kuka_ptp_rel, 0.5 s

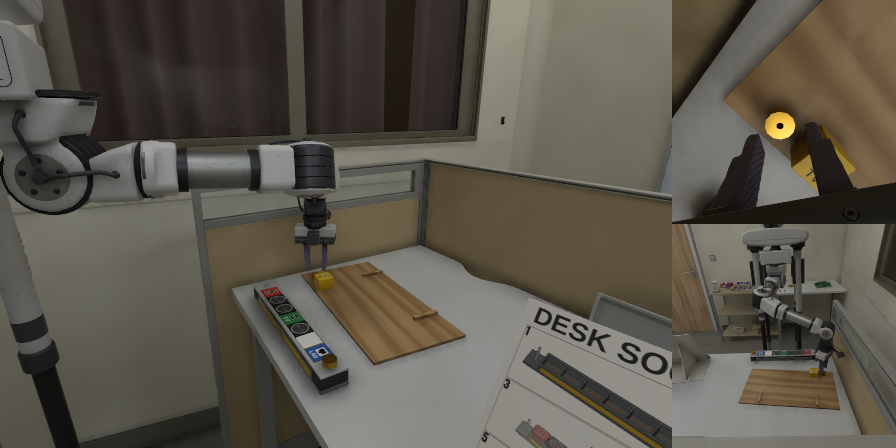R joints 16 89 -107 85 -89 74 14, 751 237 54, -1 -1 -100, 81 -58 0, 36. Torso joints 671. Base. Camera 326 -648 480, 46 84 -29, 87 -49 -1

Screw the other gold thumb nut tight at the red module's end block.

PTP_REL {A1 -1.38, A2 -1.87, A3 -1.48, A4 -1.86, A5 -1.56, A6 -1.55, A7 -4.81}
GRIP(38.7)
